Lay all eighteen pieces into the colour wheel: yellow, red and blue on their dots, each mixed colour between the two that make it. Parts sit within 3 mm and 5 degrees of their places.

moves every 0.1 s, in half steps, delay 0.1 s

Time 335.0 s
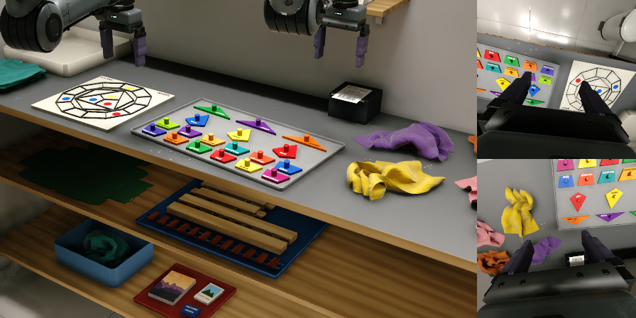C528 R562627620500600500416500554094e526572537 L431637644500600500416500554094e403589558

hold
B503501494
B511505480
B522509463
B531512449
B535513441
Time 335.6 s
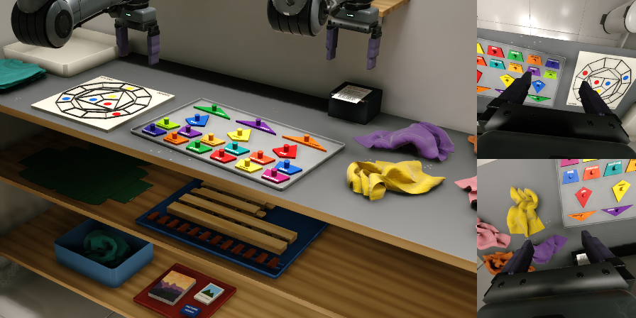C528 R571627617500600500420500561094e528573537 L442637652500600500420500561094e407589566

B535514440
B531512446
B524509458
B513505476
hold
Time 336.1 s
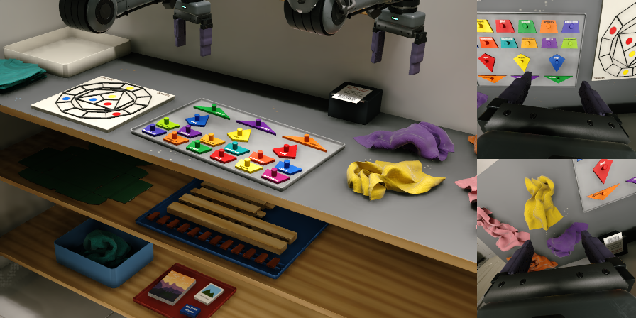C528 R594626609500600500434500575094e536572539 L475637668500600500434500575094e423589592

hold
hold
hold
hold
hold
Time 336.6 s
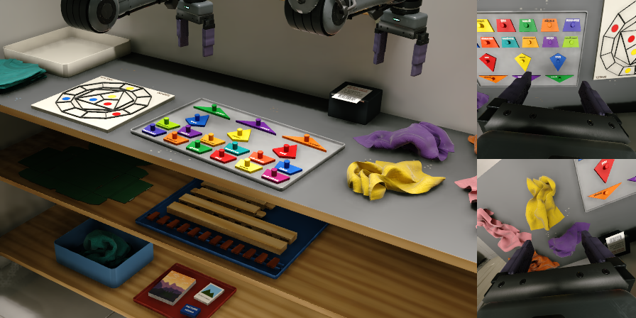C528 R593627608500600500434500575094e536572538 L474637668500600500434500575094e424589593

R500502500 L500502500
R500510500e500512500 L500510500e500510500
R500524500e500526500 L500524500e500526500
R499538498e500538500 L499536498e500538500
R500546500e500540500 L500546500e500540500
R500550500e500540500 L500552500e500540500
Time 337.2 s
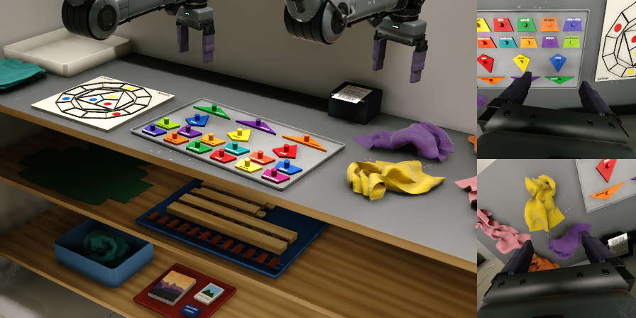C528 R593632608500600500434500575094e536577538 L474642668500600500434500575094e424594593

R500544500e500540500 L500546500e500540500
R500540500e500540500 L500540500e500540500
R500540500e500540500 L500538500e500540500
R500540500e500540500 L500538500e500540500
R500540500e500540500 L500540500e500540500
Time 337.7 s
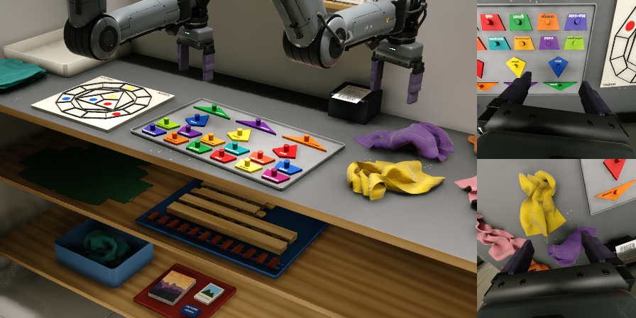C528 R594644608500600500434500575094e536588538 L474655668500600500434500575094e424605593

R500538500e500540500 L500540500e500540500
R500540500e500540500 L500540500e500540500
R500538500e500540500 L500538500e500540500
R500538500e500540500 L500538500e500540500
R500538500e500540500 L500538500e500540500
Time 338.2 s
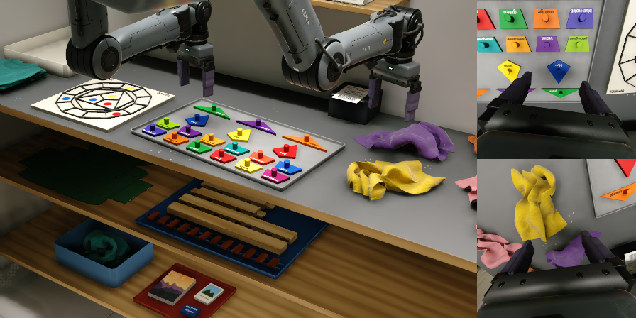C528 R593656608500600500434500575094e536602538 L474667668500600500434500575094e424619593

R500536500e500540500 L500536500e500540500
R500528500e500540500 L500528500e501540502
R500516500e500526500 L501516502e501526502
L501504502
hold
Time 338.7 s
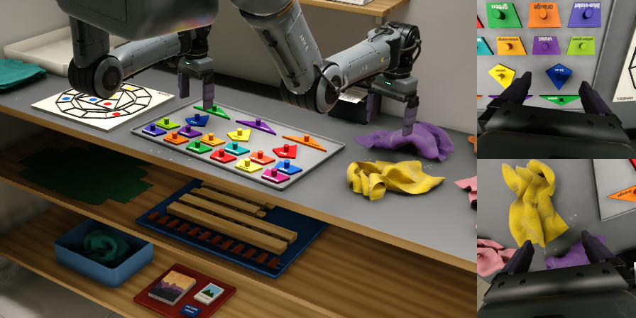C528 R593664608500600500434500575094e536610538 L474674668500600500434500575094e424627593

hold
hold
hold
R515500488500504500500 L515506490500494500460
R531500470500508500500 L534510478500490500460
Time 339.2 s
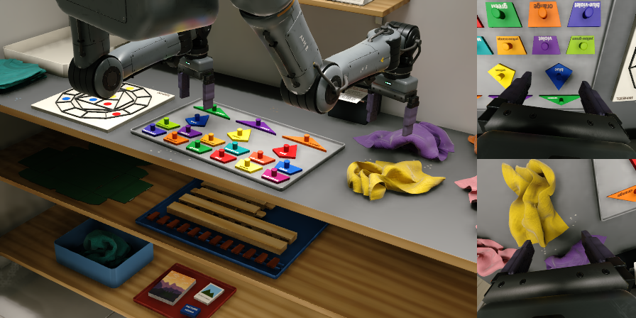C528 R594664608500600500434500575094e536610538 L475674668500600500433500575094e424626593

R554500451500514500500 L553512466500486500460
R563502441500518500500 L568512460500482500500
R555500448500516500500 L577512454500480500500
R539500463500510500500 L580510451500480500461
R519500482500506500500 L571508457499482498500
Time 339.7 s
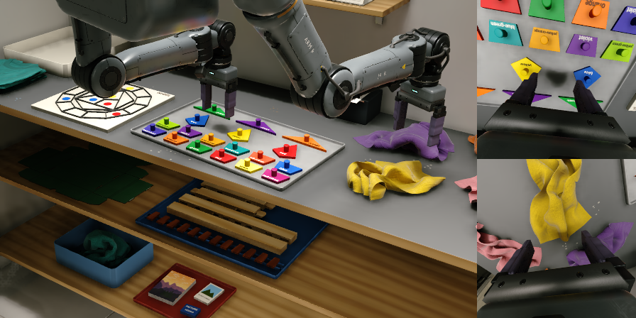C528 R607664595500600500445500583094e541610534 L492677657499600500422499563064e425626595

R507500495 L561506465499484498500
L545510473500486500500
L528514483500490500500
L512510491
L503504497
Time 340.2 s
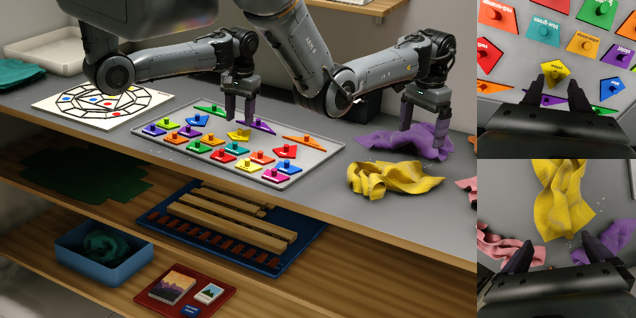C528 R609664594500600500446500584094e542609533 L505680649500600500415500552047e430626598

hold
hold
hold
L501510497
L502520495
L500528494
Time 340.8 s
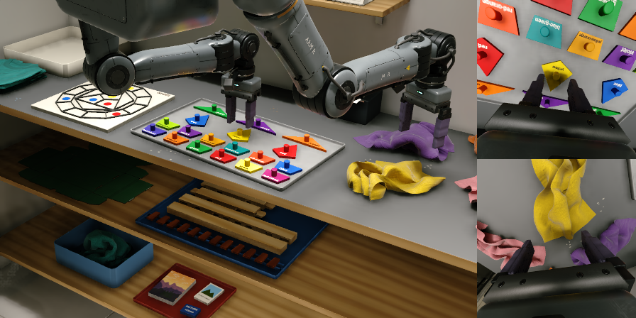C528 R609664594500600500446500584094e542609533 L505682649500600500415500553047e431626598

L499530496
L500524500
L501516502
R500500500
L500502500
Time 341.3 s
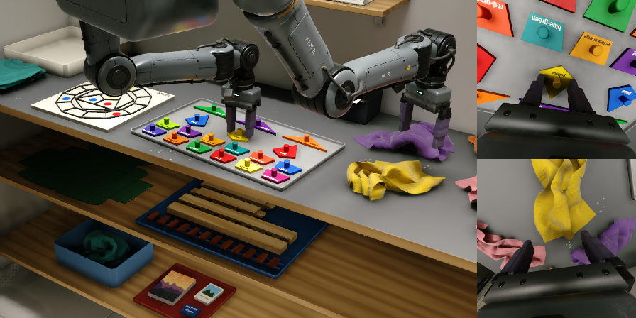C528 R609664594500600500446500584094e542609533 L505688648500600500415500553047e431626597

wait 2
L500500500500500500460
L500500500500500500460
L500500500500500500460
hold
L500500500500500500464
hold
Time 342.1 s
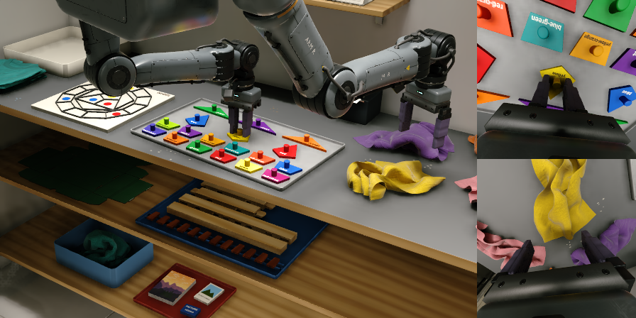C528 R609664594500600500446500584094e542609533 L505688648500600500415500553022e431626597

hold
hold
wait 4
L498484501
L496468501
L485460510500498500500
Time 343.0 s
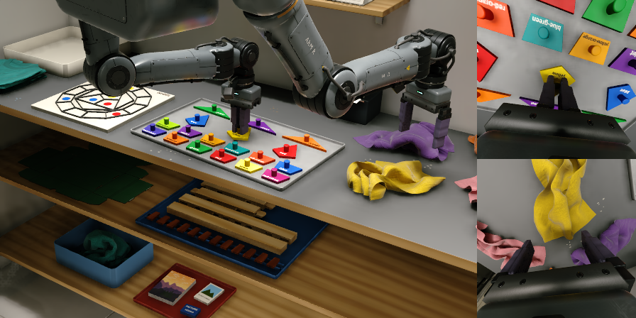C528 R609664594500600500446500584094e542609533 L505686648500600500415500553013e431626597

L471456520
L451464533
L433474544500498500500
L421486551
L418496554
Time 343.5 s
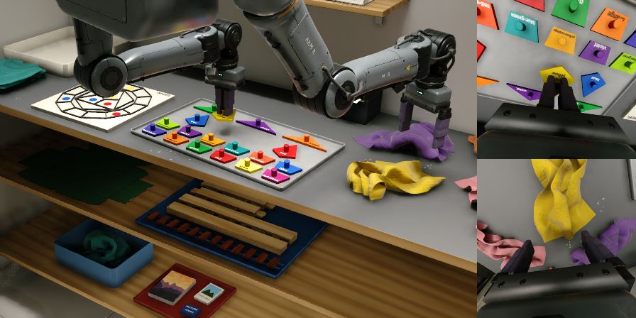C528 R609664594500600500446500584094e542609533 L492676657501600500414501551013e426626596

L416502555501498502500
L414500556
L414500556500498500500
L417500557500498500500
L417500557501498502500
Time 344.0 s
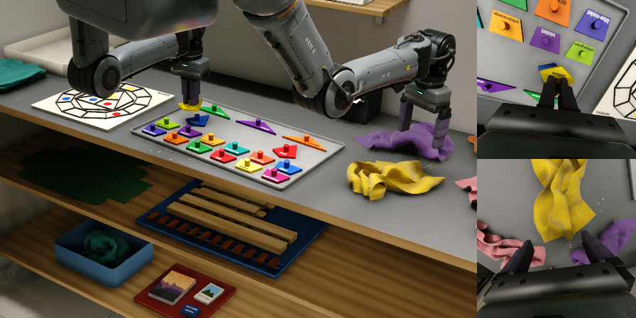C528 R609664594500600500446500584094e542609533 L469676672501600500413501550013e423626594

L415500557501498502500
L415500557500496500500
L417500557
L416500555
L414500556501498502500
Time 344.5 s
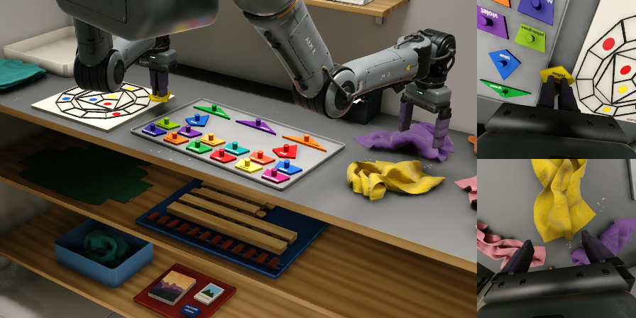C528 R609664594500600500446500584094e542609533 L445676688501600499412501548013e425626599

L414500556
L415498557501498502500
L415498557
L416500555502498499500
L427500549502496499500
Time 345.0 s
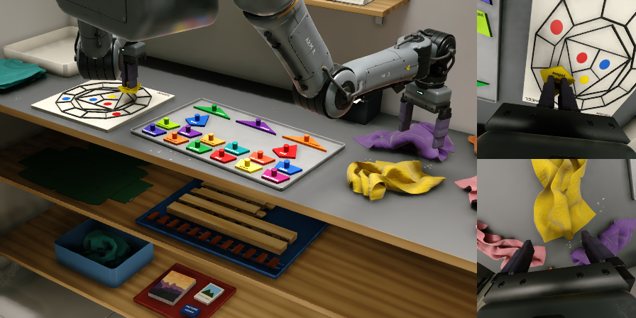C528 R609664594500600500446500584094e542609533 L419676705500600500411500546013e422623614

L439500541
L456506530
L471510520
L486508508
hold
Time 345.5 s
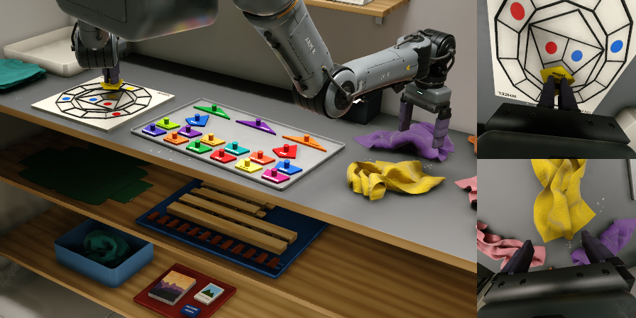C528 R609664594500600500446500584094e542609533 L408678712500600500411500545013e419621622

hold
hold
hold
L500518500
L500534500
L502534499
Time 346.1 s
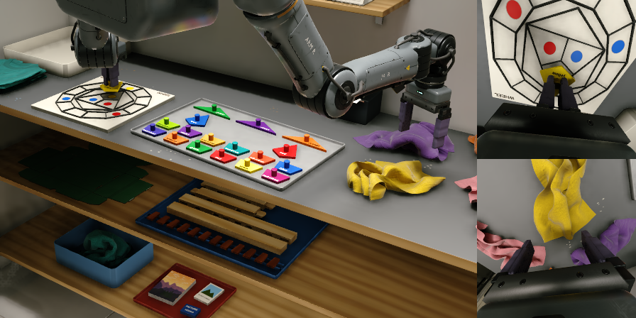C528 R609664594500600500446500584094e542609533 L408682712500600500411500545013e419620622

L501524502
L501516502
L500512500
hold
hold
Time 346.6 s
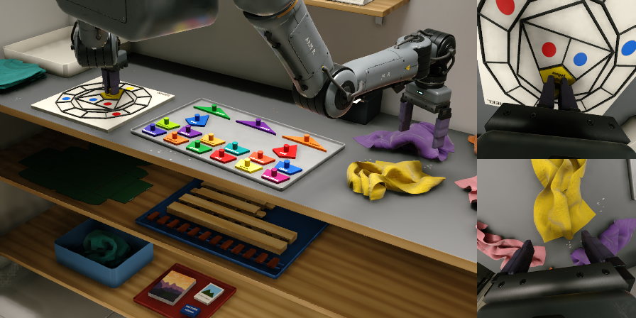C528 R609664594500600500446500584094e542609533 L409686712500600500411500545013e419620623

hold
L500500500500498500534
hold
hold
hold
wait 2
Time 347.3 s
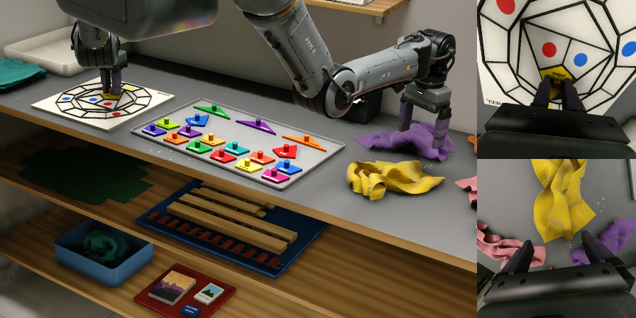C528 R609664594500600500446500584094e542609533 L409686712500600500410500544040e419620623

hold
hold
L500492500
L502478499
L509466494
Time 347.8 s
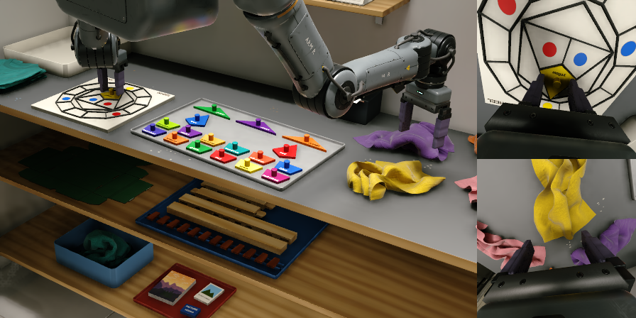C528 R609664594500600500446500584094e542609533 L409685712500600500410500544047e419620623

L520462486500498500500
L538472472498494501500
L559488459498494501500
L574498449500494500500
L582502441500492500500
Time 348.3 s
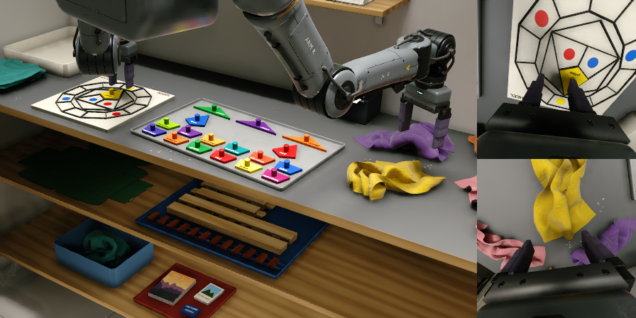C528 R609664594500600500446500584094e542609533 L419678705500600500409500541047e422623616

L584500441500492500500
L585500443500492500500
L585500443499494498500
L586502440499494498500
L586502440500492500500
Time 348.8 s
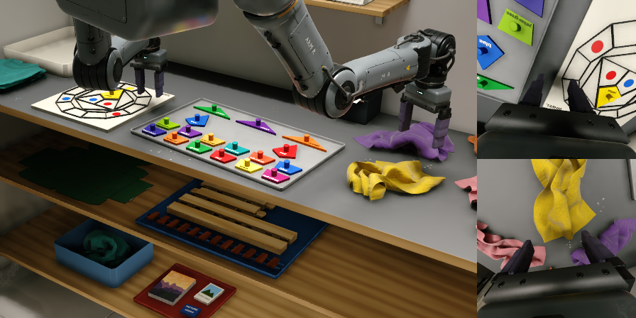C528 R609664594500600500446500584094e542609533 L443678689500600500406500534047e424626601

L585500443498492501500
L585500443497494499500
L587500442499494498500
L586500440500492500500
L586500440500492500500
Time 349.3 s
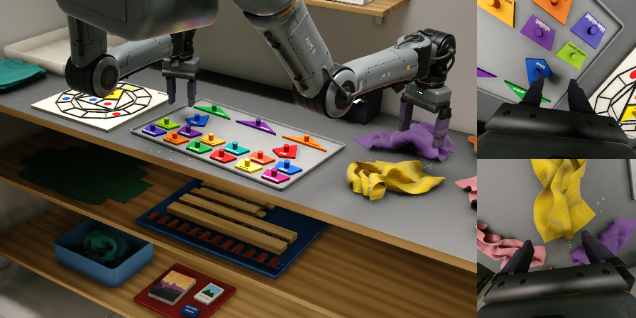C528 R609664594500600500446500584094e542609533 L467678672500600500404500528047e422626594

L585500443499494498500
L585500443499494498500
L587500442500492500500
L587498442500492500500
L585500443499494498500
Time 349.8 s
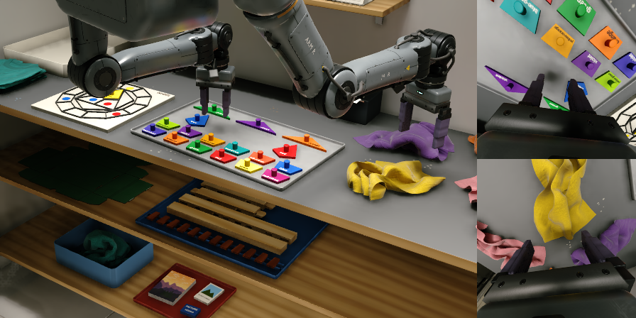C528 R609664594500600500446500584094e542609533 L490678656499600500402499521047e423626596

L586500440499494498500
L586500440500492500500
L587498442500492500500
L587498442499494498500
L586500440499494498500
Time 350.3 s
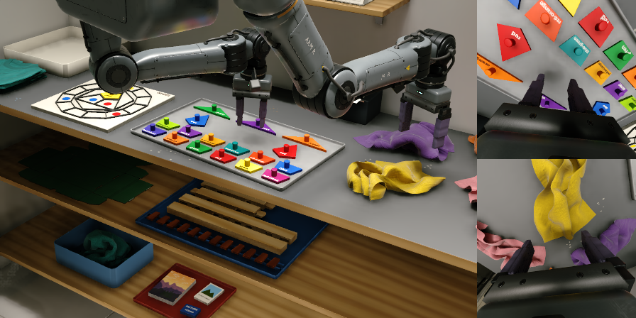C528 R609664594500600500446500584094e542609533 L516678638500600500401500513047e436625600

L579506445499494498500
L570512453500494500500
L554518463500494500500
L537520474499496498500
L519514484499498498500
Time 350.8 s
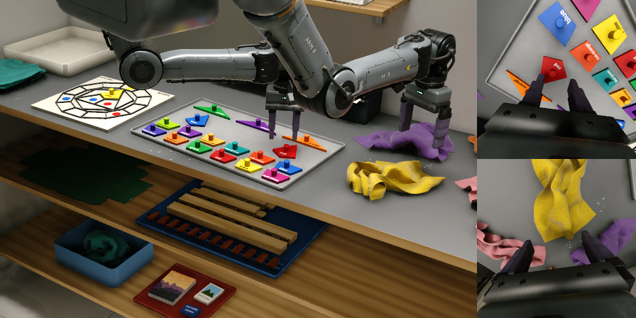C528 R609664594500600500446500584094e542609533 L534681626500600500400500508047e449622599

L508506493
hold
L499500503500500500500
hold
hold
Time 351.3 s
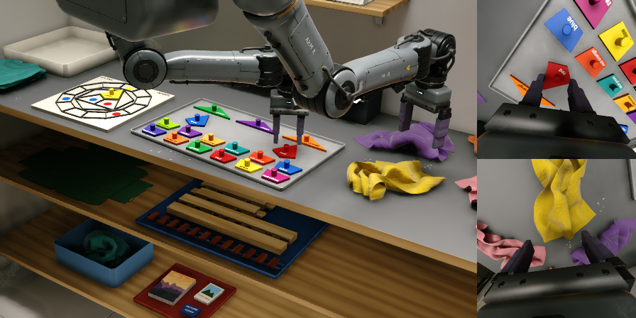C528 R609664594500600500446500584094e542609533 L535682625500600500400500507047e450622598

hold
L498518501500500500460
L496536501500500500460
L497530499500500500460
L499512498500500500460
L500502500500500500471
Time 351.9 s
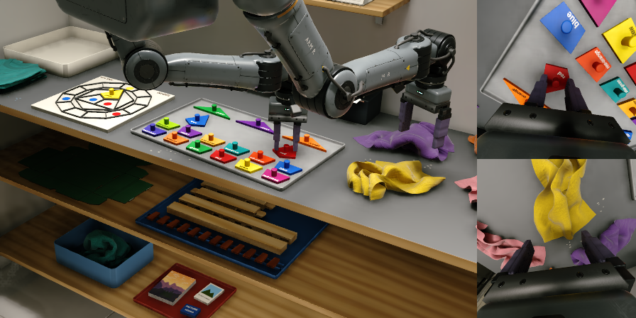C528 R609664594500600500446500584094e542609533 L534688625500600500400500508022e450622597

L501500502
hold
hold
L500500500
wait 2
L498484501500502500500
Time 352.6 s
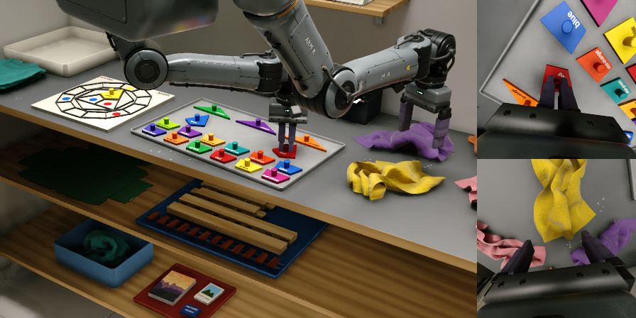C528 R609664594500600500446500584094e542609533 L534688626500600500400500508013e451622597

L496468501500504500500
L486458508500512500500
L471458518500522500500
L449464529500530500500
L433474537498534501500
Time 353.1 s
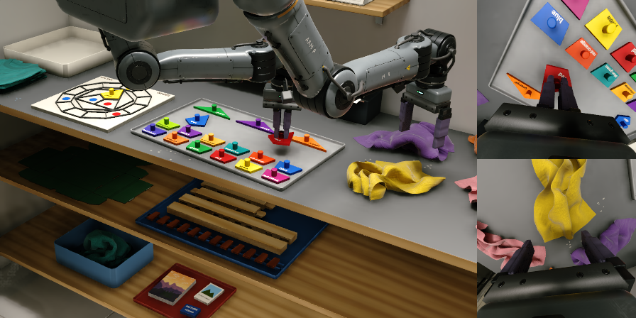C528 R609664594500600500446500584094e542609533 L529678628500600500402500520013e446623599

L421488544498536501500
L416498549500538500500
L414500549501538502500
L414500549501536502500
L414500549500536500500
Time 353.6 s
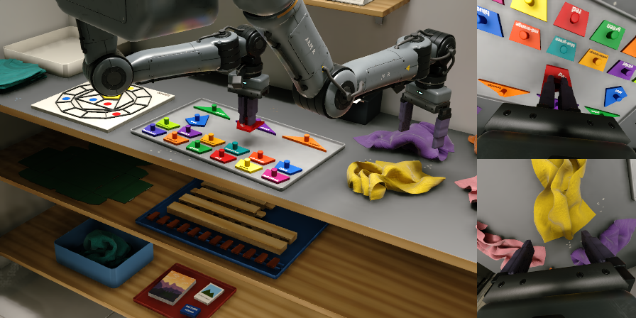C528 R609664594500600500446500584094e542609533 L507676641500600500415500553013e430626597

L416502549500536500500
L416502549500536500500
L414500549501538502500
L414500549503538501500
L416500549502536499500
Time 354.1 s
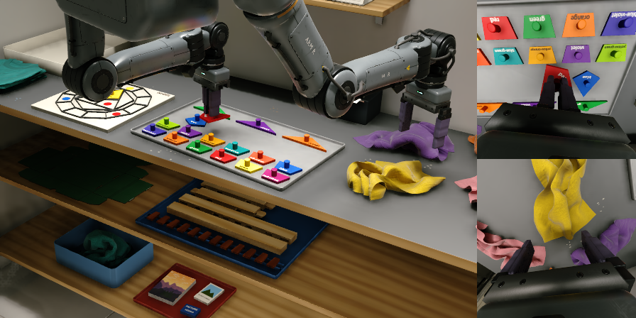C528 R609664594500600500446500584094e542609533 L481676656500600500442500581013e421626588

L415500547500536500500
L416500549501538502500
L415500551501538502500
L414500549500536500500
L414500549500536500500
